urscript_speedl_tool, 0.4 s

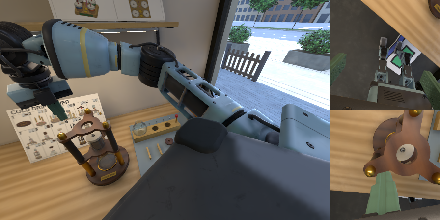R -332 249 289, -7 100 7, 74 0 67, 0. L -323 166 -24, 0 100 0, 64 0 77, 110. Base. Head -50 38. Camera 635, 0 62 79, 100 0 0

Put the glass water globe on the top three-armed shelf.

speedl(in_tool([0.009, 0.225, 0.033, -0.02, 0.17, 0.12]), a=5) # right
rq_move(125) # right
speedl(in_tool([0.000, 0.000, 0.000, 0.00, 0.00, 0.00]), a=5) # left
rq_move(0) # left
set_base([0.000, 0.000, 0.000])
set_head([0.00, 0.00])
